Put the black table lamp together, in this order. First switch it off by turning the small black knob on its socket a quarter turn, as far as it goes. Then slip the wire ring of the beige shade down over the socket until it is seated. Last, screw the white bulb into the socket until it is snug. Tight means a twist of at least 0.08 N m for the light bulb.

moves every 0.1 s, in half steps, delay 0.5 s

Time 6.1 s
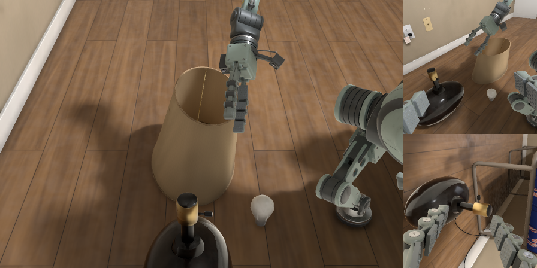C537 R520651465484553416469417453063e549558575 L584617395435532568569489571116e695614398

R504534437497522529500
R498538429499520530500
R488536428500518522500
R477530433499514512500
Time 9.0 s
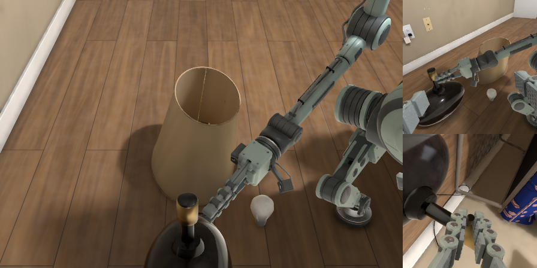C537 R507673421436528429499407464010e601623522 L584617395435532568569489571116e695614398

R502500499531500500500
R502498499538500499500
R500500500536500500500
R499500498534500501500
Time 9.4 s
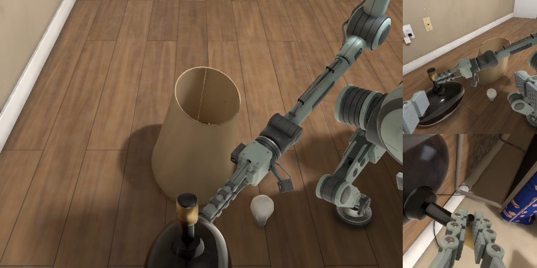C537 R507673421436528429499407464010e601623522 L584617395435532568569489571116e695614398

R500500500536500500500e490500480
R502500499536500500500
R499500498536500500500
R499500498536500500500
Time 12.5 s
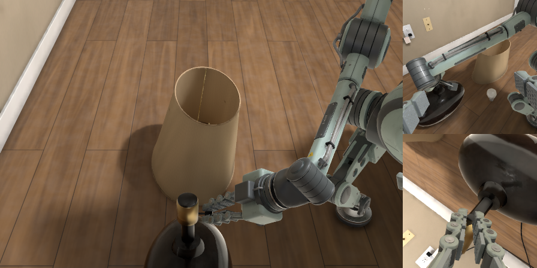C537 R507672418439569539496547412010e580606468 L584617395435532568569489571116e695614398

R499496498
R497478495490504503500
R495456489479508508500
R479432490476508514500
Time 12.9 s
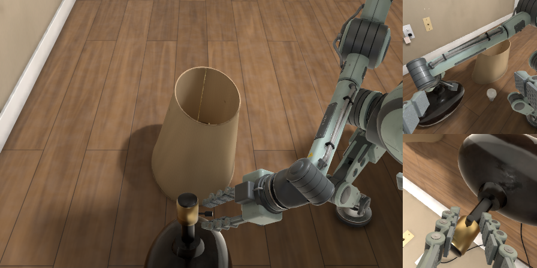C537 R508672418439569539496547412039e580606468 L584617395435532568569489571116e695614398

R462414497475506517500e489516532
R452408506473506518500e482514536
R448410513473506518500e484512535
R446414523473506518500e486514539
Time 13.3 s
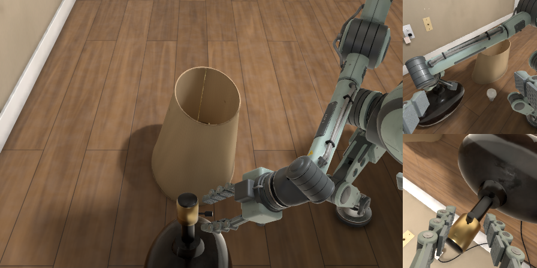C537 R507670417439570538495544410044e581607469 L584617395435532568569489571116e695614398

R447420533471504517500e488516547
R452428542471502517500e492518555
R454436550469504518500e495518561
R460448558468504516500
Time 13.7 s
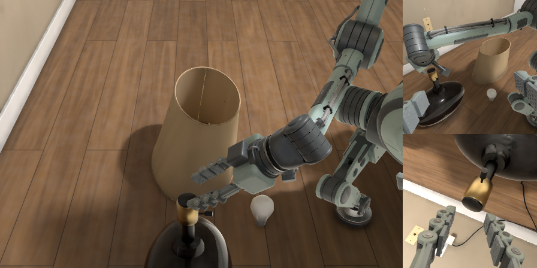C537 R500652417433569527486524404044e580611476 L584617395435532569569489571116e695614398

R465454567469502514503
R470464573467502510500
R475472580465502506505
R481482586466502504500
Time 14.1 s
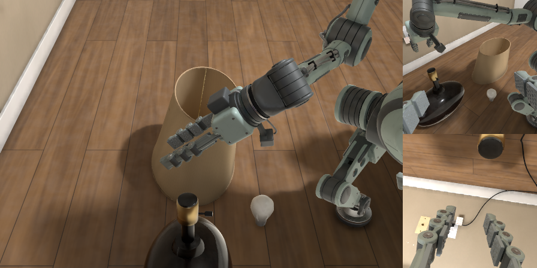C537 R489634424425565514482500402044e577614486 L584617395435532569569489571116e695614398

R485488590466504499506
R491496594466506495500e528506578
R494502595467506492500e530502577
R499508595468508489500e532498569
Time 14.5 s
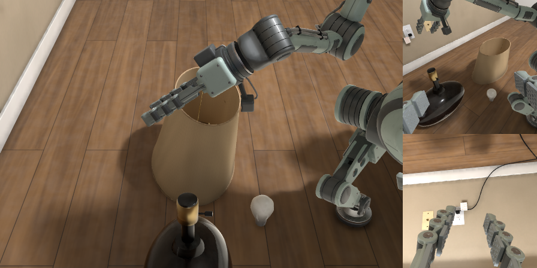C537 R481624438419559499481473406044e579619502 L584617395435532569569489571116e695614398

R501512596470508486503
R506518596471510483500
R508522595472510480500
R508524592474510480500
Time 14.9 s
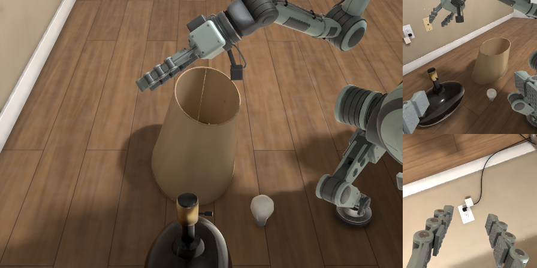C537 R478621458419557485479449417050e585621519 L584617395435532569569489571116e695614398

R510526591474512480500
R514528589475512477500
R514530589477512476503
R515534591478514475500
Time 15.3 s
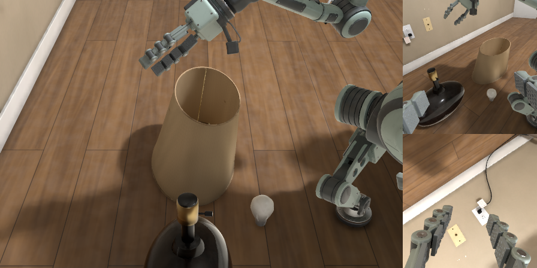C537 R478623479424561475468433433053e592620534 L584617395435532568569489571116e695614398

R516536590478514475505
R516536588478514475500
R517538588480514474500
R518540589480514474500
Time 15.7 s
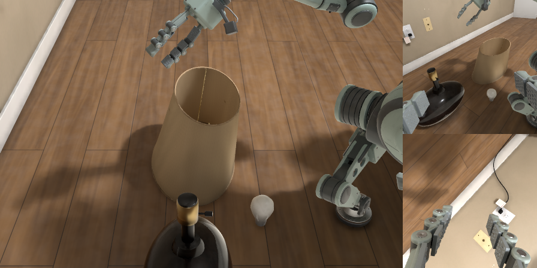C537 R481629500433567468452427451053e598618544 L584617395435532568569489571116e695614398

R520542588481516476500
R518546585481516476500
R518548585482514473503
R516552581482514473500
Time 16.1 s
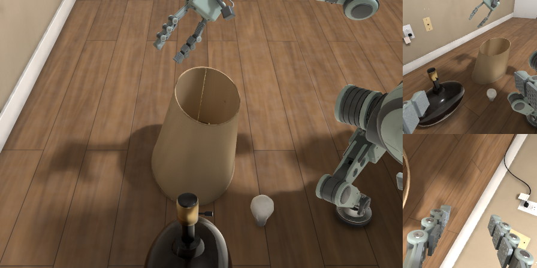C537 R484636520442572462434431469058e601616550 L584617395435532568569489571116e695614398

R513554574482516473500
R511558562482518473500
R506560548483516475500
R498562523486510480500
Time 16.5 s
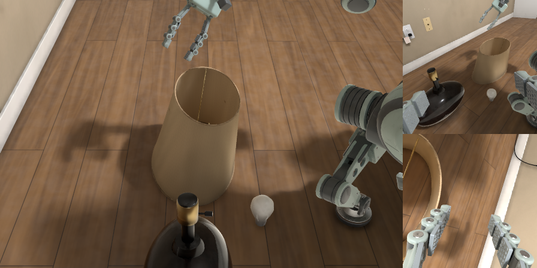C537 R489646540452576456419442488058e601613555 L584617395435532568569489571116e695614398

R489558501489504488500
R492538493496500493500
hold
R500500500
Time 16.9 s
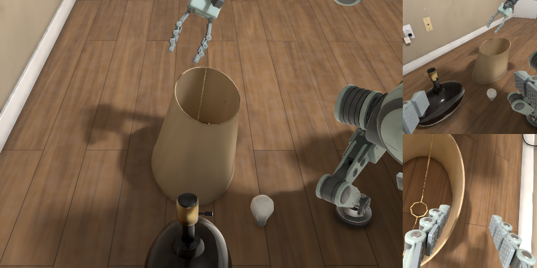C537 R492658556462577449409459506061e595610559 L584617395435532568569489571116e695614398

hold
R499504498500500500482
R489520488
R477538476500498500472
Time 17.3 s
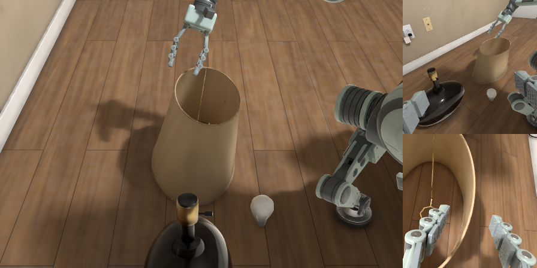C537 R491670558469576443405470513061e586608558 L584617395435532568569489571116e695614398

R475546468500496500500
R478546466500498500465
R483540471
R488530477
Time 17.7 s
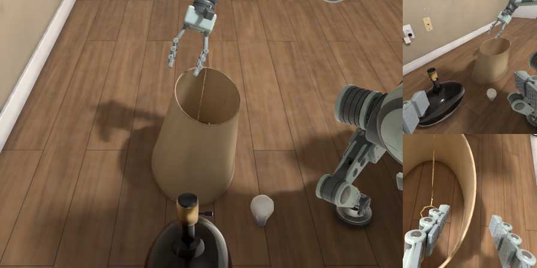C537 R491670558469577444405471512061e586608558 L584617395435532568569489571116e695614398

R494516488
R498506496
hold
R500500500501500502474
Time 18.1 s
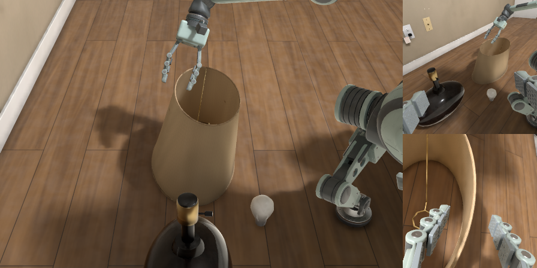C537 R486679552470576443405471511057e579608554 L584617395435532568569489571116e695614398

hold
R500500500500500500500
hold
hold
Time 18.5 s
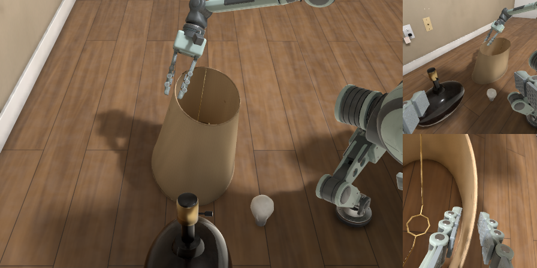C537 R484684548470576443405471511026e576609552 L584617395435532568569489571116e695614398

hold
hold
hold
hold
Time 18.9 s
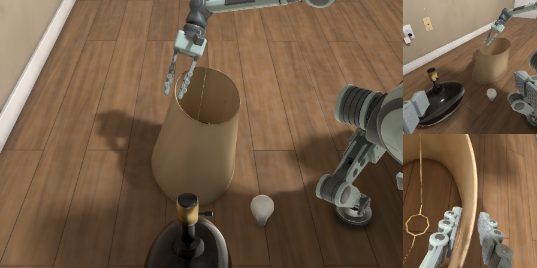C537 R484684548469576443405470511024e577609552 L584617395435532568569489571116e695614398

hold
R499466494496502497500
R495430487494502496500
R491410473494504496500
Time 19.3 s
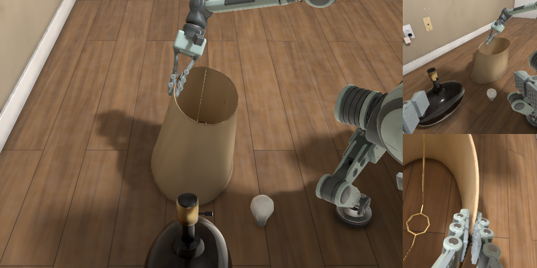C537 R484684548469576443405470510003e577609552 L584617395435532568569489571116e695614398

R488406459491504496500
R487406448488506495500
R486412442487506496500
R485416436484506495500
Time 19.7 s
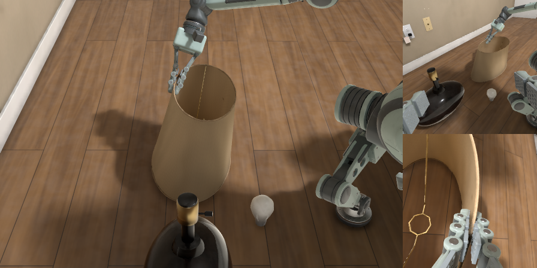C537 R484679547469576443405471512003e578609552 L584617395435532568569489571116e695614398

R485418431483508493500
R485422427483508493500
R485426422481508494500e486506478
R488428419480508492500
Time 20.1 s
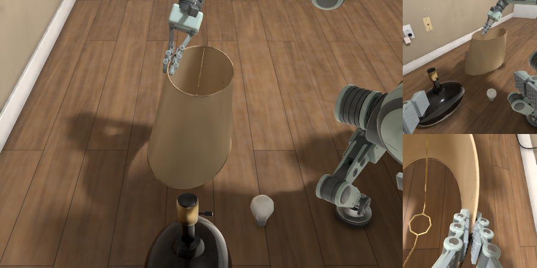C537 R481658538470573439405475518003e582611552 L584617395435532568569489571116e695614398

R490430418480510492500
R490434418480510492500
R492438412480508492500
R494442409483508493500
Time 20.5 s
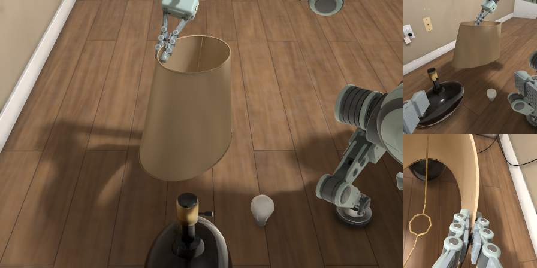C537 R478641522469567433405482526003e580612547 L584617395435532568569489571116e695614398

R496446408487506493500
R497452405493502495500
R499458404496500497500
R501464401502498499500
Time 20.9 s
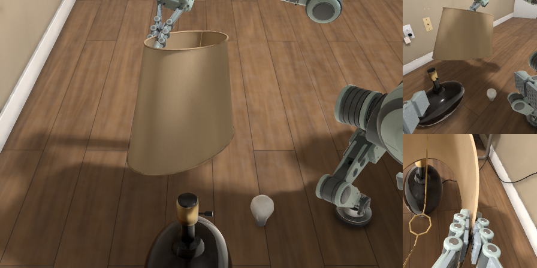C537 R476626504467559426407493536003e577614540 L584617395435532568569489571116e695614398

R503470400507494501500
R502478398512492501500
R504486397515490504500
R504498397518488504500
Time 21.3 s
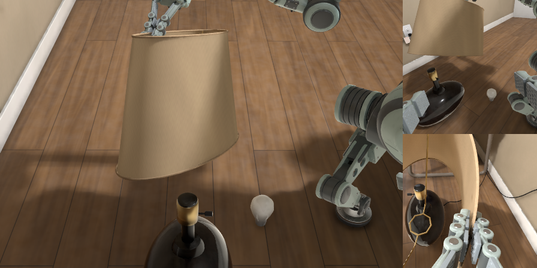C537 R475614482467556424408499539003e573615530 L584617395435532568569489571116e695614398

R504508397518490504500
R500524399515492504500
R498538407512492501500
R497554432
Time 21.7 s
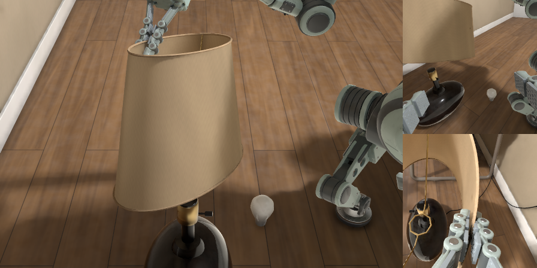C537 R475609460469562427407495535003e567614521 L584617395435532568569489571116e695614398

R498558456501500497500
R499540480
R500514496
hold
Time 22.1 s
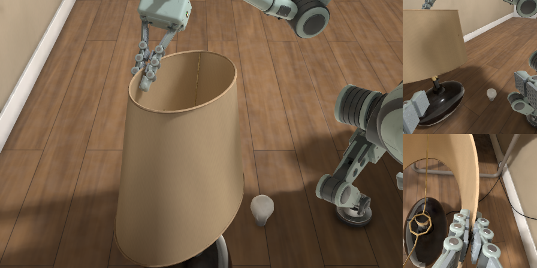C537 R475612437472571435405488528003e560610511 L584617395435532568569489571116e695614398

hold
hold
hold
R496510502
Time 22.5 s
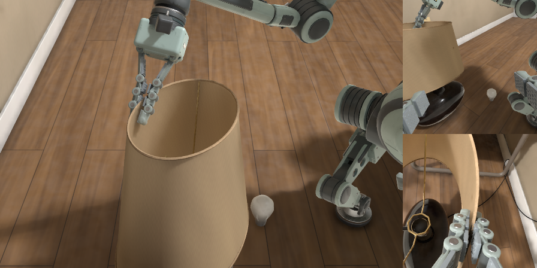C537 R475621428473572436404488527003e560610505 L584617395435532568569489571116e695614398

R495520503
R496522502
R500518500
R501510502
hold
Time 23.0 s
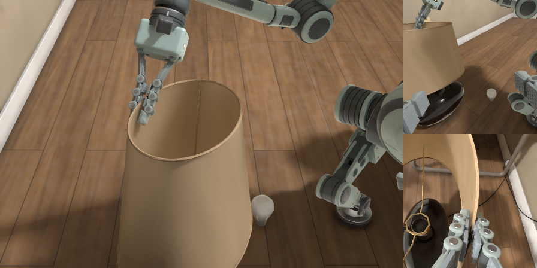C537 R475622429473572436404488527003e561610505 L584617395435532568569489571116e695614398

hold
hold
R499508498
R499516498
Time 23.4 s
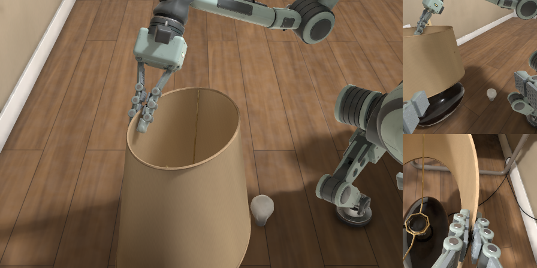C537 R474626429473572436404488527003e562611505 L584617395435532568569489571116e695614398

R500522500
R503528501
R503536501
R504534498
R505536497
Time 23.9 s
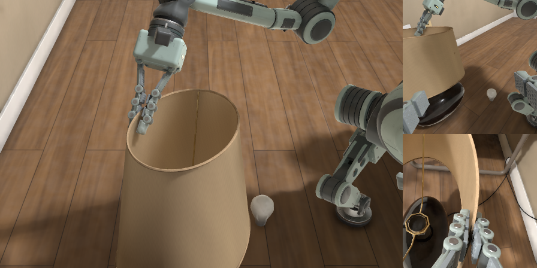C537 R474627429473572436404488527003e562611505 L584617395435532568569489571116e695614398

hold
hold
hold
R508518498
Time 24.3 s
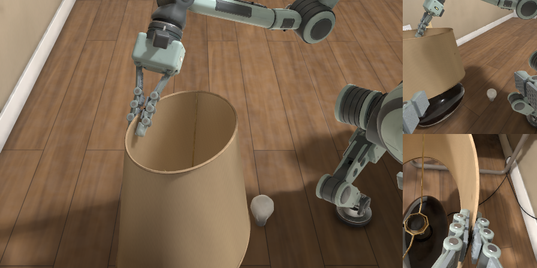C537 R473628429473572436404488526003e562611505 L584617395435532568569489571116e695614398

R508502498
R505494497
R503490496
R502490499
R500492500
hold
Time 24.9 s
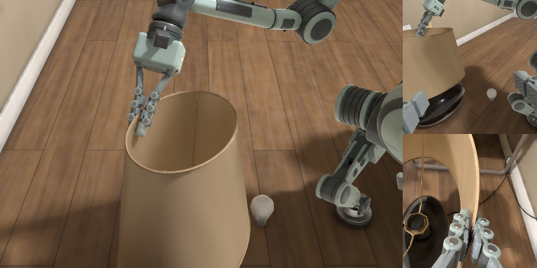C537 R474628429473572436404488527003e562611505 L584617395435532568569489571116e695614398

hold
R498498501
R498502501499500498528
hold
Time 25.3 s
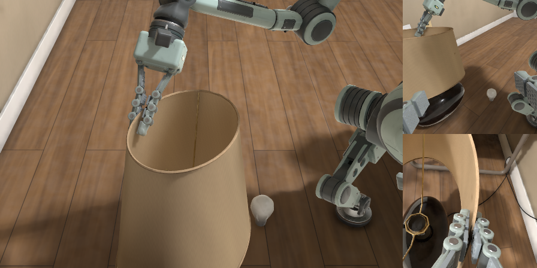C537 R474627429473572436404488527003e562611505 L584617395435532568569489571116e695614398

hold
hold
hold
R502502499500500500500
hold
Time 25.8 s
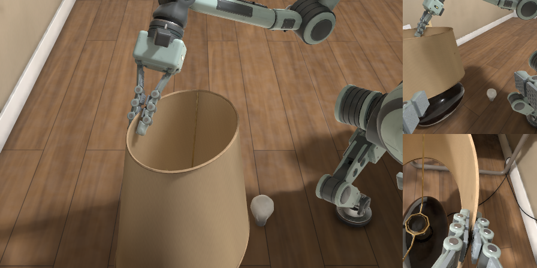C537 R474627429473572436404488526003e562611505 L584617395435532568569489571116e695614398

hold
R502496504
R510472520
R520444539500498500500e496500531
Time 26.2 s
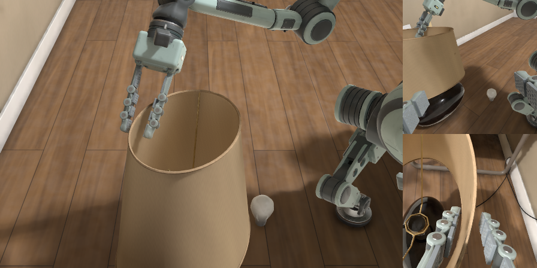C537 R474627429473572435404488527034e562611505 L584617395435532568569489571116e695614398

R533434557503498501500
R546438569504496500500
R557454572505496497500
R567472574507494496500
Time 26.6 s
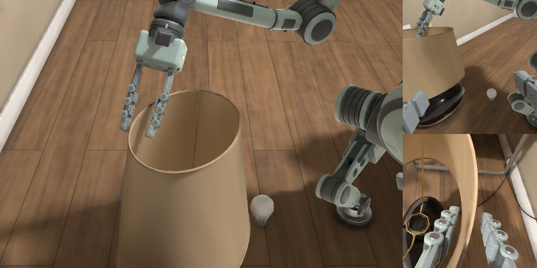C537 R475626430473572436404488527034e562611505 L584617395435532568569489571116e695614398

R574494575506492495500
R576512571506492495506
R577534564508490494500
R574552557507488492514
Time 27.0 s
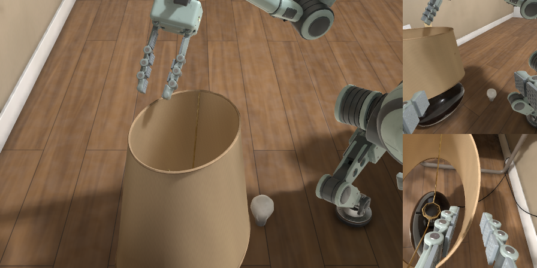C537 R483613443474573437404487525034e563612513 L584617395435532569569489571116e695614398

R569568548507488492500e566512552
R565580539509486491511
R556588530512484492500
R548594523515486495512
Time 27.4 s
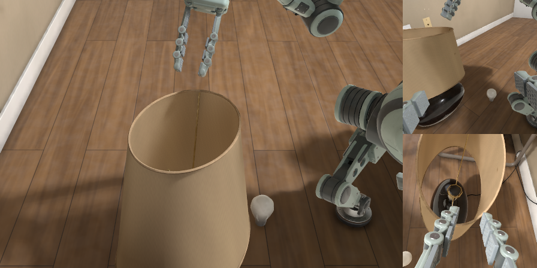C537 R499613458479576439403489519034e572616525 L584617395435532569569489571116e695614398

R542598517520488495500
R539600511522488495512
R538600508528490497500
R537600506531492500512
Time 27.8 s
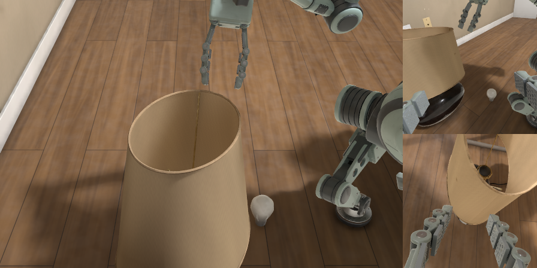C537 R514628468489581442401493509057e587619535 L584617395435532568569489571116e695614398

R536600504532494502500
R537600506532494502509e510502497
R539598507530496501500e511502495
R540596509527498500500e514504488
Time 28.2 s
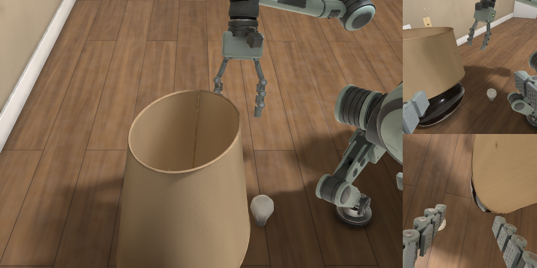C537 R523650472497589455400496499074e595619540 L584617395435532568569489571116e695614398

R542596508524498499500e516506483
R539596510521498498500e513506482
R530588510517498498500
R519572506513500498500
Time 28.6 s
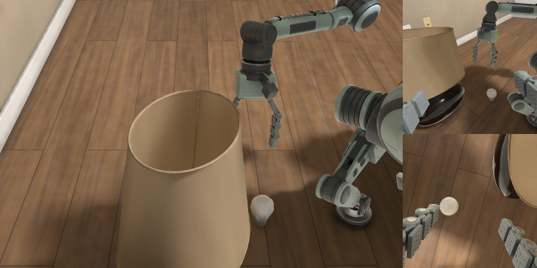C537 R531673473498597478400497493088e598619540 L584617395435532568569489571116e695614398

R510540502506500499500
R503512501
R498500501
hold
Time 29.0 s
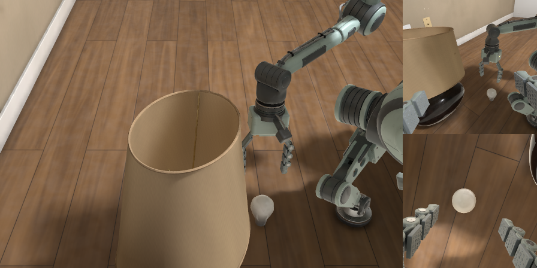C537 R540695475500600496400499491088e601621536 L584617395435532568569489571116e695614398

R500502500500500500497
R501520502
R499542503
R499554503500500500494
R499558503500500500492
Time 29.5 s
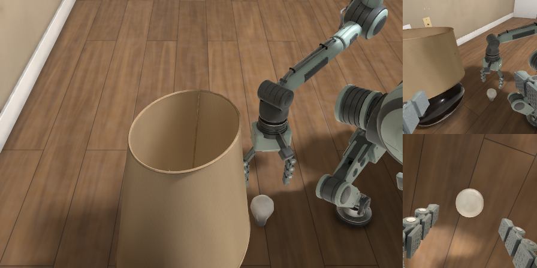C537 R542702475500600500400500491088e601621533 L584617395435532568569489571116e695614398

R501554502
R500546500499500503497e489502488
R500540500e489502492
R501532502500500500500
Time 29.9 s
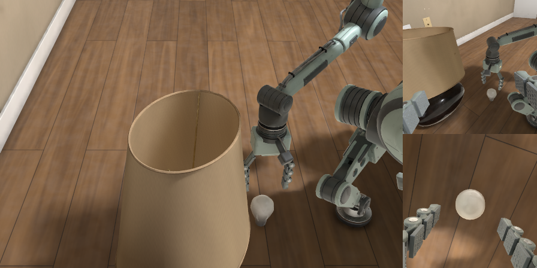C537 R542707476500600500400500491085e601622532 L584617395435532568569489571116e695614398

R500516500
hold
hold
R500500500500500500480
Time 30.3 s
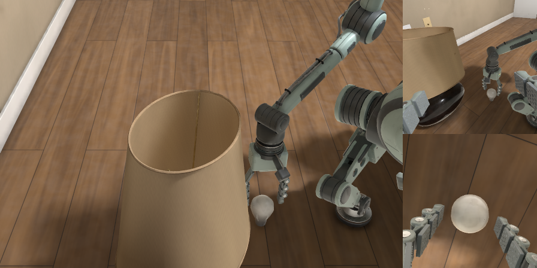C537 R542719476500600500400500491074e599622528 L584617395435532568569489571116e695614398

hold
hold
hold
hold
hold
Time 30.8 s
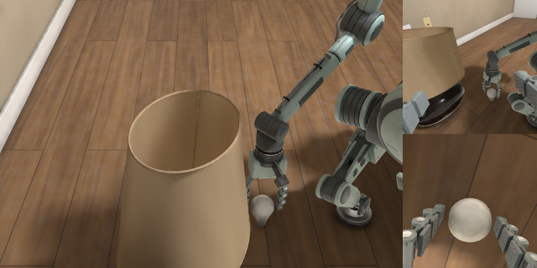C537 R542723476500600500400500491074e598623527 L584617395435532568569489571116e695614398

hold
hold
R496470509
R489438519500498500500
